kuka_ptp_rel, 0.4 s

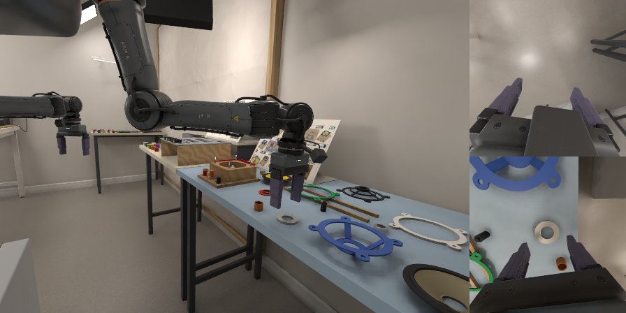R joints 1 8 99 86 -23 -95 -114, 16 -680 853, 1 1 -100, -61 79 0, 70. L joints 0 1 -11 99 4 -99 7, 428 179 874, 0 0 -100, 0 -100 0, 94. Torso joints 554. Camera -510 -545 1055, 98 0 -18, 1 -100 4

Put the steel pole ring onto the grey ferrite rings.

R: PTP_REL {A1 -0.88, A2 0.61, A3 0.42, A4 -2.35, A5 -0.05, A6 1.77, A7 -0.30}
L: PTP_REL {A1 -0.05, A2 0.00, A3 -0.03, A4 0.03, A5 0.01, A6 0.01, A7 0.02}
